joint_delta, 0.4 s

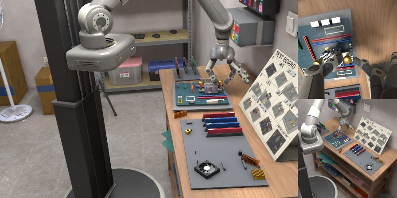R joints -49 49 -20 100 16 41 -3, 526 301 93, 0 0 -100, 100 8 0, 30, tips 0 -28 176, 30 122 159, 0 26 178, -30 122 159. Torso joints 879. Base. Camera 713 -1104 717, -33 83 -46, 94 34 -7

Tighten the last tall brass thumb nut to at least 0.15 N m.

R557483576501402482282499t500500500i500503497m500500500r500502498 B500500500
